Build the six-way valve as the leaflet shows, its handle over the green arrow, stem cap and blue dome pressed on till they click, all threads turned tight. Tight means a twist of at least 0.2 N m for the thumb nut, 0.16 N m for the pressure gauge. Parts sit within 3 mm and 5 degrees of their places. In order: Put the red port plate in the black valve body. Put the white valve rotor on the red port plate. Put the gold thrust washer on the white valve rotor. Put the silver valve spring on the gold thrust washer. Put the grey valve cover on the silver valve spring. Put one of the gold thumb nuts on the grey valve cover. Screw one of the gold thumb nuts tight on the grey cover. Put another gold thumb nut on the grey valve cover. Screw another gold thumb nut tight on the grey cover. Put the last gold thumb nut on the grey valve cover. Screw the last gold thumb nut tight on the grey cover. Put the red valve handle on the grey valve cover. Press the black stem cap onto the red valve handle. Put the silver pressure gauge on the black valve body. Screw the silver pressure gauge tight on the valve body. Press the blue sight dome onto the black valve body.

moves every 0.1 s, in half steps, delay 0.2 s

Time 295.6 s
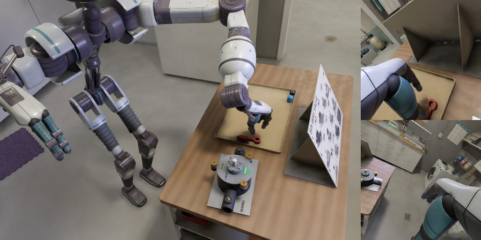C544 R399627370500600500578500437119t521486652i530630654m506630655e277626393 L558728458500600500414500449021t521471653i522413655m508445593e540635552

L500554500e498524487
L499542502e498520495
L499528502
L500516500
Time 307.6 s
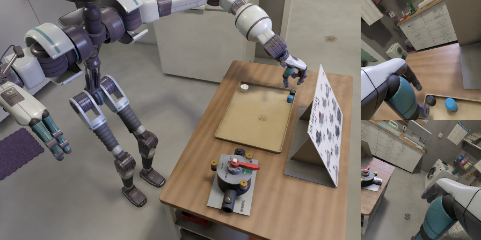C544 R399627370500600500578500437119t521486652i530630654m506630655e277627393 L616732538500600499402499480025t521473653i522410655m509446593e527639623

L494522490
L492528489503500499500
L496526491
L497524494
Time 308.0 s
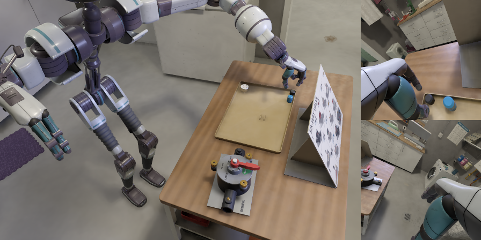C544 R399627370500600500578500437119t521486652i530630654m506630655e277627393 L616734537500600499402500480025t521473653i522410655m509446593e528639622

L496520498
L489512499
L483504498
L479502498
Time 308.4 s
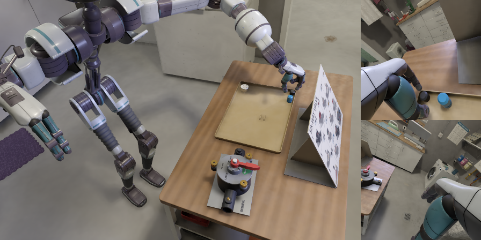C544 R399627370500600500578500437119t521486652i530630654m506630655e277627393 L615739535500600501402500480025t521473653i522410655m509446593e528641620

L477502497e497494505
L478502495e498492504
L480500494i500502499
L479502496i500501500
